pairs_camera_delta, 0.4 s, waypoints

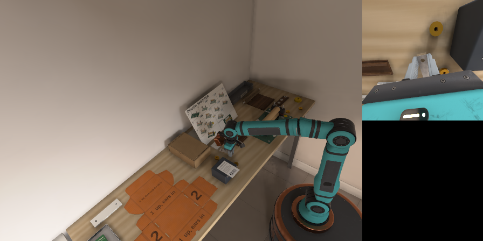R 333 218 1582, 13 75 65, -56 59 -58, 23. Base. Camera 1269, -13 -75 -64

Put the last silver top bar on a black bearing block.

position x=+32 y=-95 z=-36 rotation rx=+0.2 ry=+0.7 rz=+0.7 grip=-6
